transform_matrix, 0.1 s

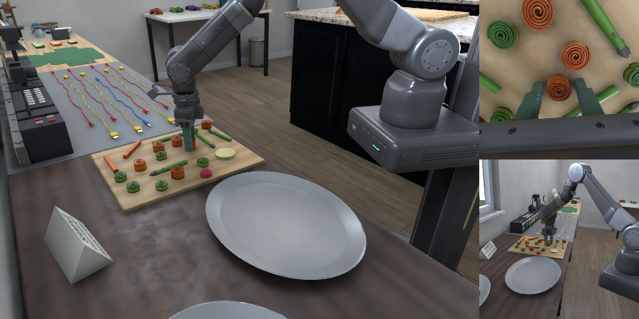R 646 -96 30, 0 0 -100, -18 -98 0, 44. Camera 631 793 461, -12 -87 -49, -99 15 -2
matrix: 0.984 -0.176 -0.002 0.646 -0.176 -0.984 0.001 -0.096 -0.002 -0.001 -1.000 0.030; gripper: 0.044

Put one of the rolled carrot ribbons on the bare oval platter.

matrix: 0.984 -0.176 -0.001 0.647 -0.176 -0.984 0.001 -0.096 -0.001 -0.001 -1.000 0.030; gripper: 0.040
